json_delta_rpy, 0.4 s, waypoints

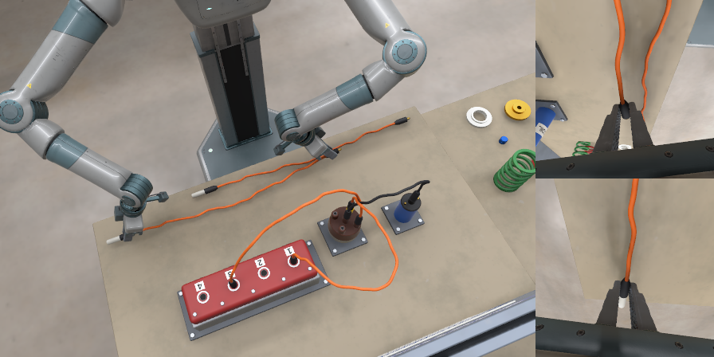R 483 -527 63, 0 -43 -90, 100 -7 3, 17. L 470 163 88, 4 52 -86, -98 -15 -14, 17. Base. Camera 1050 -188 1260, -43 10 -90, 35 93 -7

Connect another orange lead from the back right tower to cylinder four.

{"right": {"position": {"x": 40.9, "y": 20.7, "z": 80.3}, "rotation": {"roll": 17.5, "pitch": -6.2, "yaw": -7.9}, "grip": 0.00}, "left": {"position": {"x": 14.4, "y": -4.0, "z": 102.4}, "rotation": {"roll": -11.4, "pitch": -17.4, "yaw": 21.4}, "grip": 0.00}, "base": {"forward": 0.2, "left": 0.7, "turn_left": 0.0}}
